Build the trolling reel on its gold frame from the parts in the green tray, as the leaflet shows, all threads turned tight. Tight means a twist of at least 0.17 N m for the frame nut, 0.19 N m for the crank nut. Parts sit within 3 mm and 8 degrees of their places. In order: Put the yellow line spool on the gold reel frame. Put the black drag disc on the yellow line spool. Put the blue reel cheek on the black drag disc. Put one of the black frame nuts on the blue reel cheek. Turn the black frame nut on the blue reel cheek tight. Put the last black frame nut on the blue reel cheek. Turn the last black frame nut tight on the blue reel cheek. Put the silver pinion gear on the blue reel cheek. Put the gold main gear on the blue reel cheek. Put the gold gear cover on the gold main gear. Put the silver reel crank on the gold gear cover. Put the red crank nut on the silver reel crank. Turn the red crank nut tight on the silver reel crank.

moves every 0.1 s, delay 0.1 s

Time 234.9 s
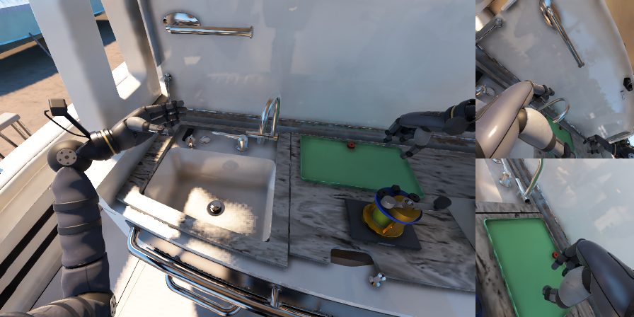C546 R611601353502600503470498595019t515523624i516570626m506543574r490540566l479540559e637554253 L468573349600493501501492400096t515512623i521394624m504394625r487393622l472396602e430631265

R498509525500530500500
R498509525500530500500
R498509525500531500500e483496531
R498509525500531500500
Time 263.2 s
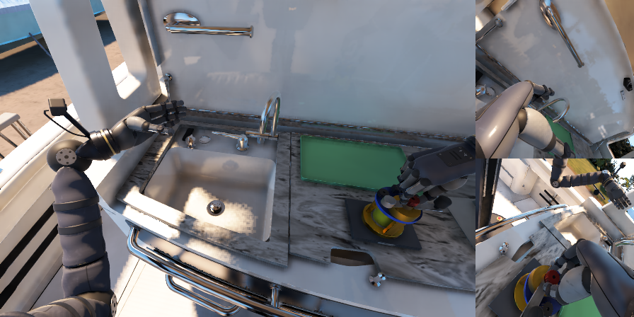C546 R599600310500600500400500496010t516529625i515564625m506543573r490540565l479539558e641546239 L468573349600493501501492400096t515512623i521394624m504394625r487393622l472396602e430631265

R499499500500504500500m500500497r500500497
R499499500500513500500t500515496m500500497r500500497l501500498
R499500501500524500500t500511497i501490497m500500497l500500498
R500500501500537500500t500509498i501493498m500500497r500500497l500500498
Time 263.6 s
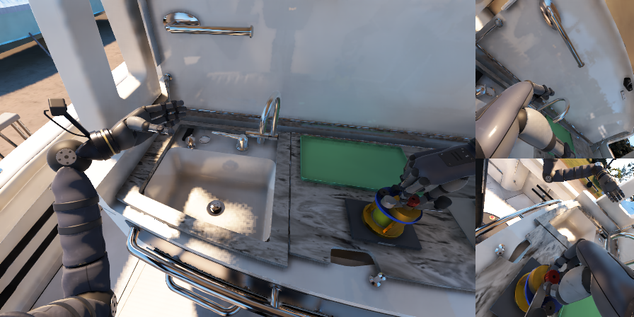C546 R599600310500600500401500516010t515529625i515564625m507544569r490540561l479539555e642548234 L468573349600493501500492400096t515512623i521394624m504394625r487393622l472396602e430631265

R500500500501545500500t501509498m500500497l500500498
R500500499501548500500t502507498i501494498m500500497r500501498l500501498
R500500500500547500500m500501498
R500500500500545500500t503508498i501492498l500501499
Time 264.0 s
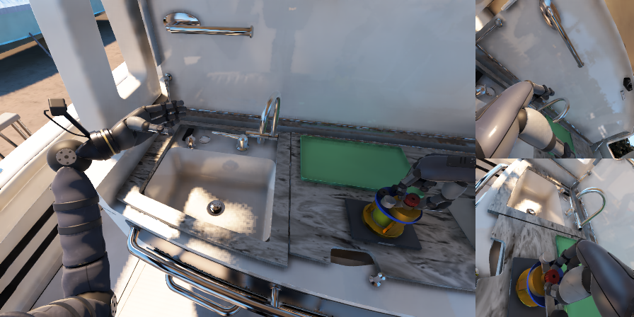C546 R599600310500600500435500576010t515529624i516564625m507544565r490540558l479540553e642554219 L468573349600493501500492400096t515512623i521394624m504394625r487393622l472396602e430631266

R500500500500544501500t503510498i501491498m500501499r500501499l500501499
R500499500500544501500t502512497i501489497m500500498
R500500500500544500500t502513497i501488497m500500498r500501498l500501499
R500500500500544500500t503514496i502486496
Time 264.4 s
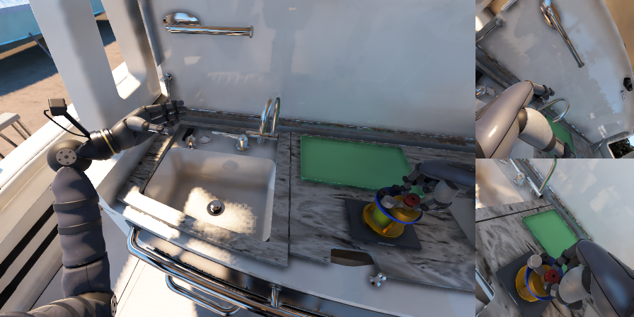C546 R599600310500600501496499600010t515530624i515564625m507545563r490541557l478541552e642555217 L468573349600493501501492400096t515512623i521394624m504394625r487393622l472396602e430631265

R500500500500546500500r499501499e500484530
R500500500499548500500r499501499
R501500500499549500500e493472553
R501500500499550499500r500501499
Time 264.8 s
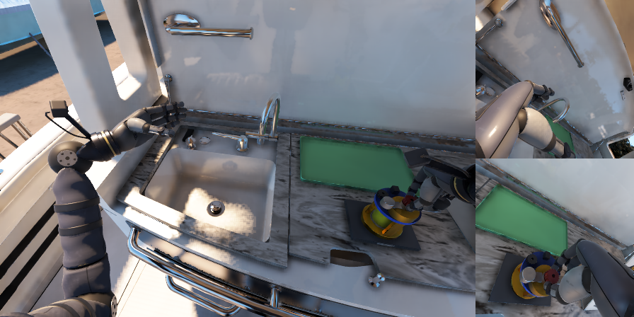C546 R599600310498600501563500578009t516530624i516564625m507545563r490542556l478542551e642547233 L468574349600493501501492400096t515512623i521394624m504394625r487393622l472396602e430631265

R501499500499551499500
R500500500499551500500e481480553
R501500499499550500500
R501499499498546499500e480484538
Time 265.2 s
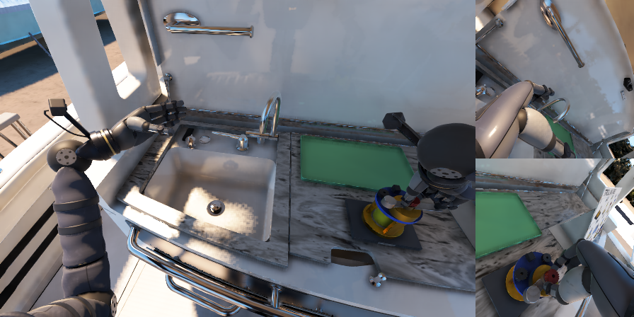C546 R599600310499600502598501522010t516530624i516564625m507545563r490543556l478542551e637540250 L468573349600493501501492400096t515512623i521394624m504394625r487393622l472396602e430631265

R500499499498541500500e480479529
R500499499499531500500t501508498i501493498e485482518
R500499499499518500500t499500500i500499500
R501499499499503500500t500498500i500501500
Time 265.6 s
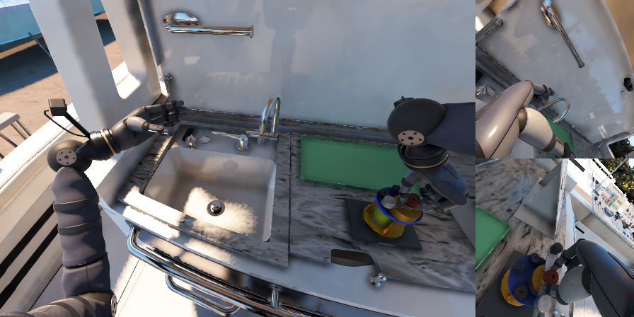C546 R599600310500600501594500466011t516529625i516564625m507545563r490543556l478542551e629532263 L468573349600493501501492400096t515512623i521394624m504394625r487393622l472396602e430631265

R501500499500489500500t500498500i500503500
R500500500500474500500t501497500i500504500
R500500500500459500500e514503475
R500500499500451500500
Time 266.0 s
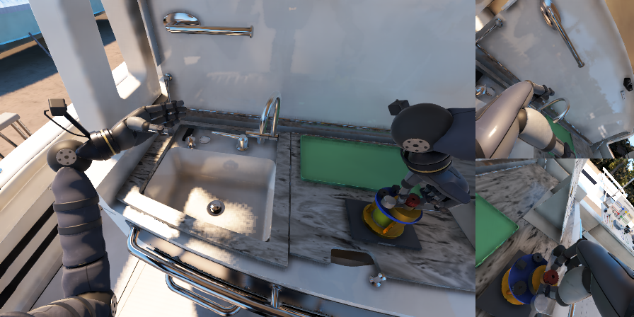C546 R599600310500600501600500494016t516525625i516567626m507545563r490543556l478542551e630533261 L468573349600493501500492400096t515512623i521394624m504394625r487393622l472396602e430631265

R500499499500448500500t500499500m500499505r500498504l501498502e521515455
R500500500500447500500t499500500i499501500m500498507r500499504l500499503
R500500500501447500500m500498507r500498507l501498506
R500500500501449500500m500500506
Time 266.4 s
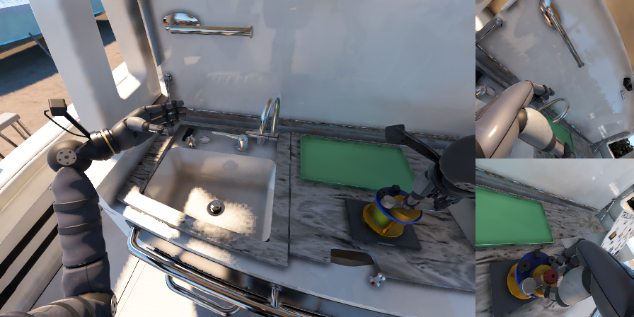C546 R599600310500600500567500574016t516524625i515569626m507542569r490541560l478540555e641543235 L468573349600493501500492400096t515512623i521394624m504394625r487393622l472396602e430631265

R500500500500451500500r500500504l500500503
R500500500500452500500m499501503r500500502l500500502
R500500501501455501500r500500502l500500502
R500500501501458501500
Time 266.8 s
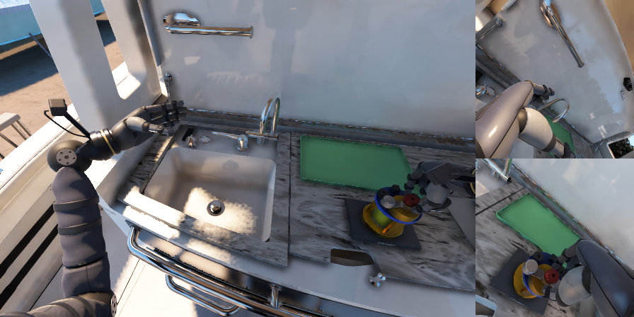C546 R599600310501600500500500600017t515525625i515569626m506543573r490541565l478539559e642555218 L468573349600493501500492400096t515512623i521394624m504394625r487393622l472396602e430631265

R500500500500458501500r500500501
R500500500500458501500r500500501
R500499501501458501500
R500500501500456500500
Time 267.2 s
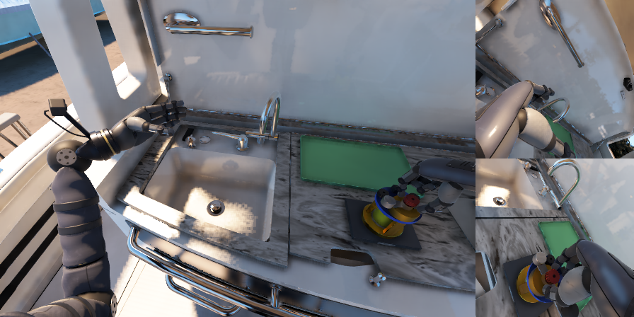C546 R599600310500600500440500580017t515525625i515569626m506543574r490540566l478539559e642555218 L468573349600493501501492400096t515512623i521394624m504394625r487393622l472396602e430631265

R500500500500454500500
R500500500500451500500
R499500500500451500500t500506500i500495500
R499499501500460500500t500507500i500494500
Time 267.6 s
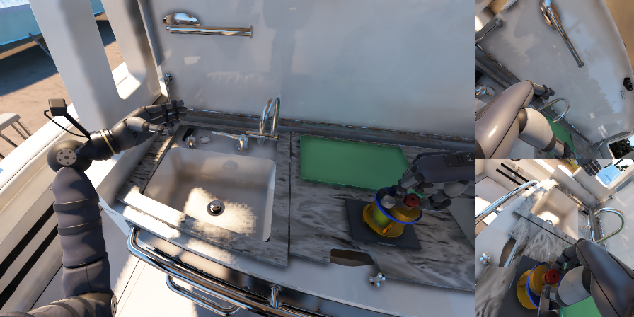C546 R599600310501600501404500529017t515525625i515569626m506543574r490540566l478539559e642550228 L468573349600493501501492400096t515512623i521394624m504394625r487393622l472396602e430631265

R500499501500472500500i500494500e495489526
R500500499500485500500t499501499i500494499
R499500499t500506498
Rt500511497i501490497m500500498r500500498l501500498
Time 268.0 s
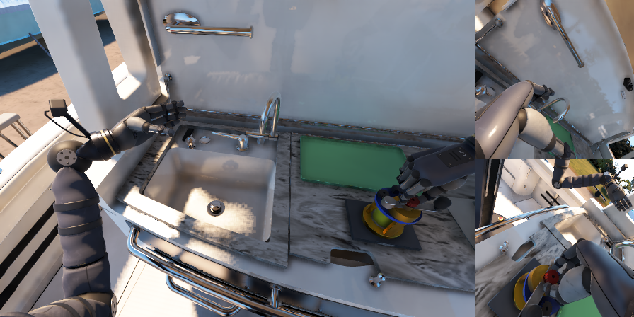C546 R599600310500600501400500493011t515528625i515564626m506543574r490540566l478539559e641546239 L468574349600493501501492400096t515512623i521394624m504394625r487393622l472396602e430631265

Rt501517495i502486495m500500497r500500497
R500500500500502500500t501518495l501500497
R500500500500510500500m500500497r500500497
R500499500500520500500t502516496m500500497r500500497l500500498
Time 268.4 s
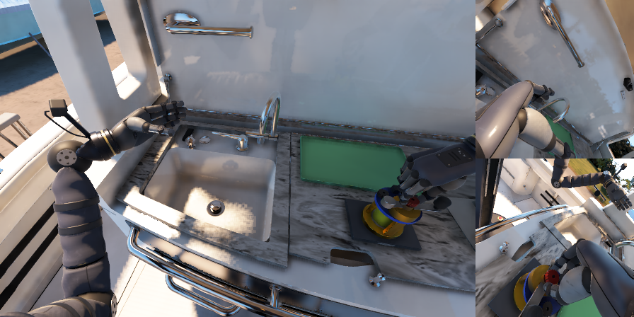C546 R599600310500600501400500500009t515529624i515563625m506543570r490540563l479539556e641546237 L468574349600493501501492400096t515512623i521394624m504394625r487393622l472396602e430631265

R500499500500534500500m500500497r500500497l500500498
R500500500500545500500m500500497r500500497l500500498
R500500500501547500500
R500500500501546500500i502486496m500500497r500501497l500501498
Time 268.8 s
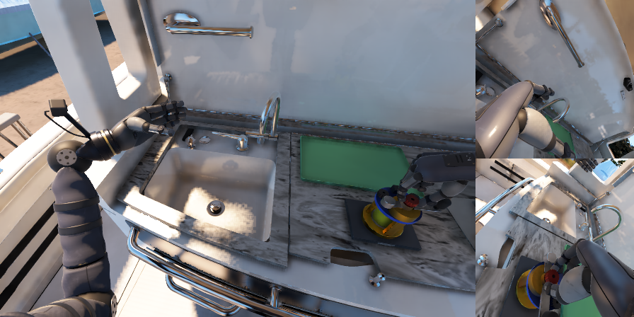C546 R599600310501600500413500550009t515530625i515564625m506543567r490540560l479540554e642551227 L468574349600493501500492400096t515512623i521394624m504394625r487393622l472396602e430631265

R500500500500545501500
R500500500500543501500m500500497l500501498
R500500500500542500500
R500500500500542500500m500501499r499501499l500501499
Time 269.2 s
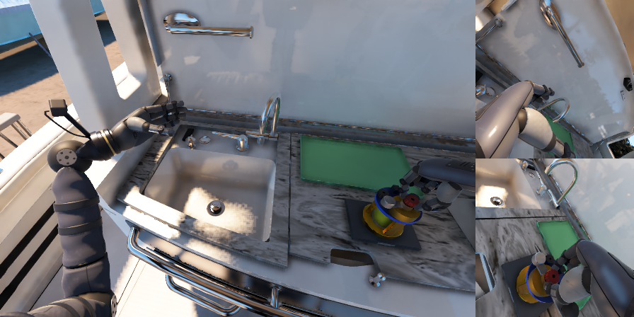C546 R599600310500600500471500596009t515530625i515564625m506544563r490541557l478541552e642556215 L468574349600493501500492400096t515512623i521394624m504394625r487393622l472396602e430631265

R500500500500543500500
R501500500500544500500
R501500500500546500500m500501499r500501499e500483532
R501500500500548500500
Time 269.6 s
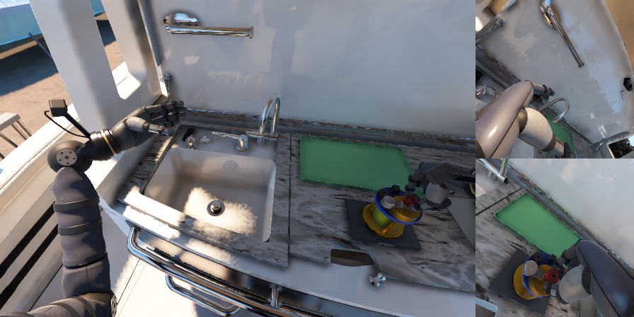C546 R599600310500600500528500596009t515530625i515564626m506544563r490542557l478542551e643554220 L468574349600493501501492400096t515512623i521394624m504394625r487393622l472396602e430631265

R501500500500550500500e492472554
R500500500500551500500
R501499500499551500500e482474555
R501500499499550500500
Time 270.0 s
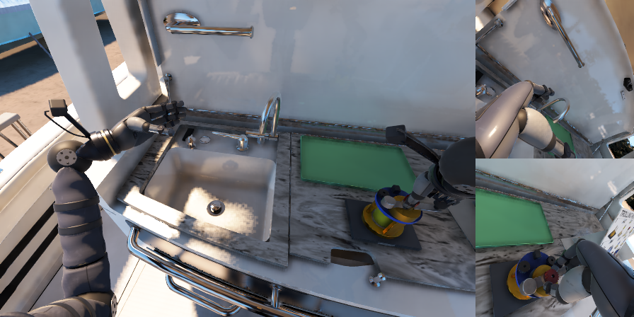C546 R599600310499600501591500542010t516530625i515564625m506545562r490543556l478542551e638540247 L468573349600493501501492400096t515512623i521394624m504394625r487393622l472396602e430631265

R501500499500550500500
R500500499499546500500e482485533
R500500499499539500500t501514496i502488496e483481524
R500499499500526500500t500506499i501495499
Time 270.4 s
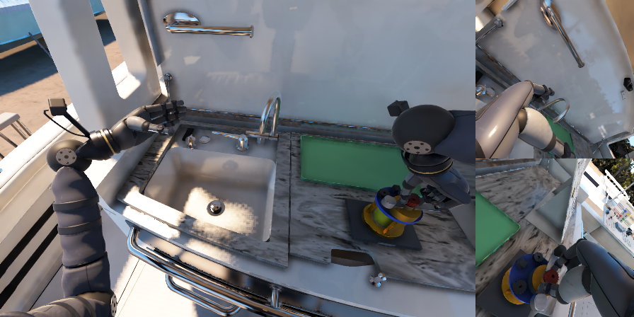C546 R599600310500600501598500481010t516529625i515563625m506545562r490543556l478542551e631536260 L468573348600493501501492400096t515512623i521394624m504394625r487393622l472396602e430631265

R500499499500514501500t500499500i500501500
R501500499500499501500t500498500i500502500
R501500499500485500500t500497500i499503500e503497493
R500500499500469500500t500497500i499504500
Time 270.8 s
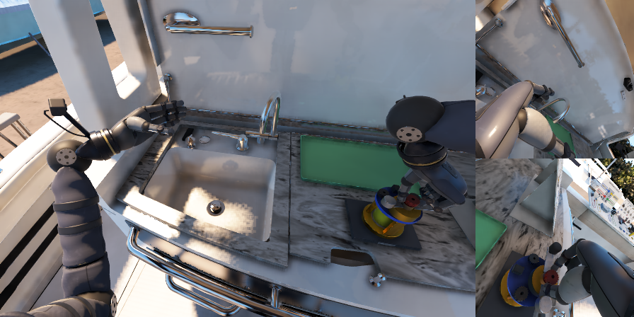C546 R599600310500600501596500474015t516526625i515566626m506545562r490543556l478542551e629533262 L468573349600493501501492400096t515512623i521394624m504394625r487393622l472396602e430631265

R500500500500455500500t500497499i500503500m500499504r500500503l500499501
R500500500500448500500r500499504l501497503e520509461
R500500500500447500500t499499500m500498506r500497504l501498505
R500500500500447500500t499500500m500499508r500498505
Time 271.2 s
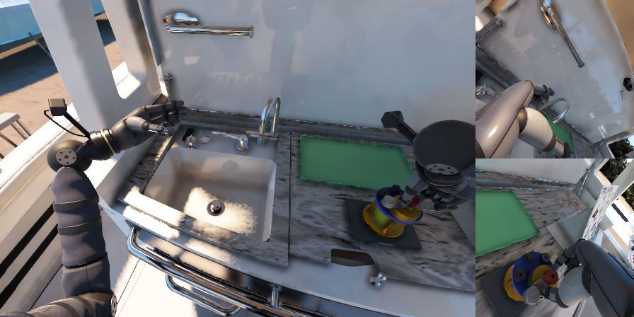C546 R599600310500600500589500546018t516523624i515569626m506544566r490541560l479539554e637537247 L468573349600493501500492400096t515512623i521394624m504394625r487393622l472396602e430631265

R500500500501447500500r500500504l500500502
R500500500501449500500t500501500r500500504l500500502
R500499500501450500500m500501502r500500502
R500500501501453501500r500500502l500500502
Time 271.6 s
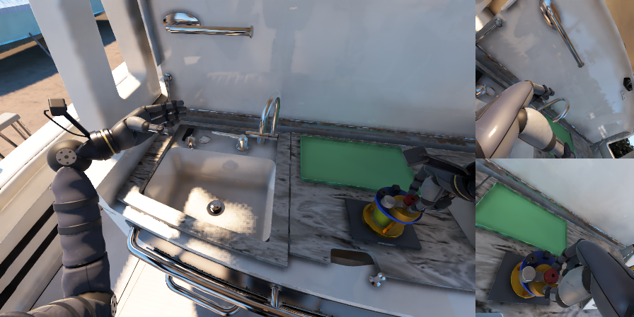C546 R599600310501600500530500595017t515524625i515569626m506543573r490540565l478539557e642551223 L468573349600493501500492400096t515512623i521394624m504394625r487393622l472396602e430631266

R500500501501456501500
R500500501501457501500m500500501l501500502
R500499501500458501500
R500499500500458501500
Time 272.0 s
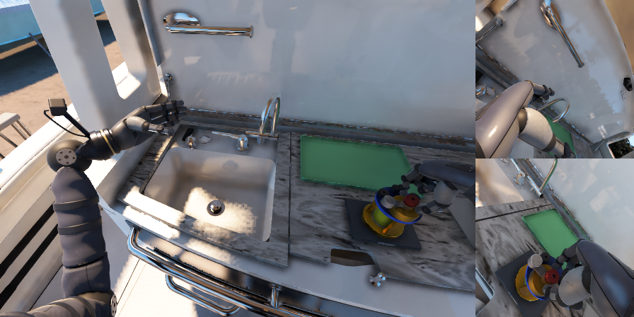C546 R599600310501600500472500596017t515524625i515569626m506543574r490540566l479539559e642556216 L468573349600493501501492400096t515512623i521394624m504394625r487393622l472396602e430631265

R500500500500456500500
R500500501501455500500
R500500501500453500500
R500500500500450500500
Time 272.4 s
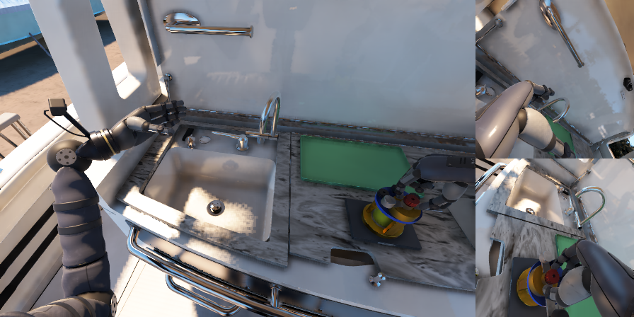C546 R599600310501600501418500558017t515524625i515569626m506543574r490540566l479539560e642553221 L468573349600493501501492400096t515512623i521394624m504394625r487393622l472396602e430631265

R499499500500452501500t500506500i500494500
R499499500500463500500e494486535
R499500500500476500500t500506500i500494500
R500500500500489500500t500502499i500497499
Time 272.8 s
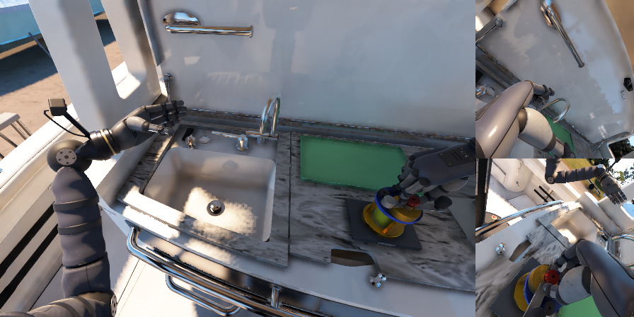C546 R599599310500600501400500498012t515528625i515565626m506543574r490540566l479539560e641546236 L468573349600493501501492400096t515512623i521394624m504394625r487393622l472396602e430631265

Rt500508498i501493498m500500499r500500499l500500499
Rt501513496i502488496m500500497r500500497l500500497
Rt501516495i502485495
R499500500500504500500t501515496m500500497r500500497l501500497
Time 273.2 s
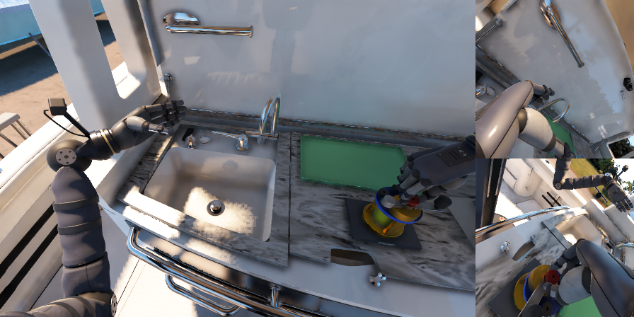C546 R599600310500600501400500493010t515529624i515564625m506543572r490540564l479539558e640545240 L468573349600493501501492400096t515512623i521394624m504394625r487393622l472396602e430631265

R499499500500513500500m500500497r500500497l501501497
R500499500500524500500m500500497
R500500499500538500500m500500497r500500497l500500498
R500500499500546500500m500500497l500500498
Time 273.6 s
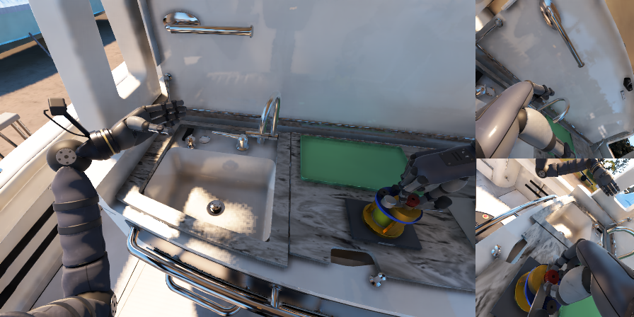C546 R599600310500600500402500520010t515529624i515563625m507544569r490540561l479540554e641547234 L468573349600493501500492400096t515512623i521394624m504394625r487393622l472396602e430631265

R501500500501547500500m500500497r500501497l500500498
R501500500501546500500
R500500500500545500500t502515496i502486496m500500497r500501498l500501499
R500500500500543500500
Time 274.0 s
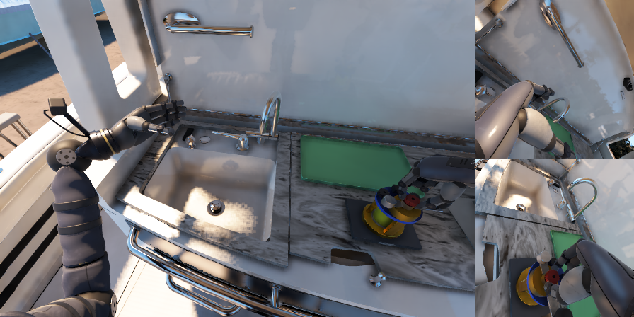C546 R599600310500600500446500584009t514529624i515564625m507544565r490541557l479540552e642555217 L468573349600493501500492400096t515512623i521394624m504394625r487393622l472396602e430631266

R501500500500542501500
R501500500500543501500m500501499r499501499l500501499
R500500500500544500500
R500500500500545499500
